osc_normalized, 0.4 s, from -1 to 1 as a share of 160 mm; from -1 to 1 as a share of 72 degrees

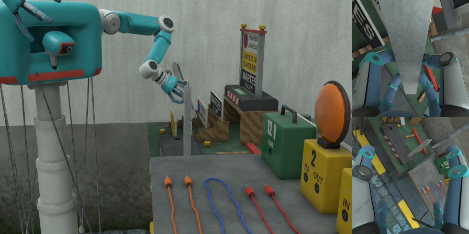R 340 -118 1296, 13 78 -61, 98 -19 -3, 126, tips 0 -73 123, 72 0 123, 0 72 123, -72 0 123. L 222 560 947, 32 72 -61, 2 64 77, 38, tips 0 24 122, 27 0 122, 0 -27 122, -25 0 122. Base. Camera 1538 -579 1300, -75 61 -25, 64 77 0

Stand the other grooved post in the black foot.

[0.000, 0.000, 0.000, 0.000, 0.000, 0.000, -1.00, 0.000, 0.000, 0.000, 0.000, 0.000, 0.000, 0.000, 0.000, 0.000, 0.000, 0.000, 0.000, 0.053, -0.244, -0.092, 0.284, 0.301, -0.332, 0.63, 0.000, 0.000, 0.000, 0.000, 0.000, 0.000, 0.000, 0.000, 0.000, -0.001, -0.006, 0.001, 0.000, 0.000, 0.000]
